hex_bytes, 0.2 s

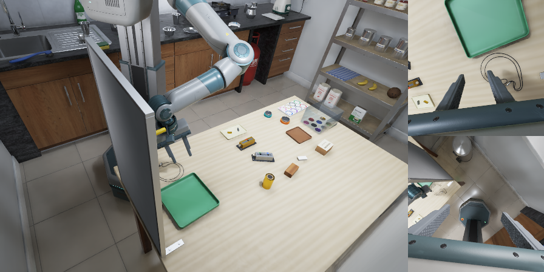R -466 146 703, 0 100 0, -95 0 31, 128. L -38 701 655, 26 96 10, -89 28 -36, 56. Camera 796, 5 67 74, 100 -7 0

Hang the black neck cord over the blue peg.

8008008008008008000007A986294E84D7FD81B8F6
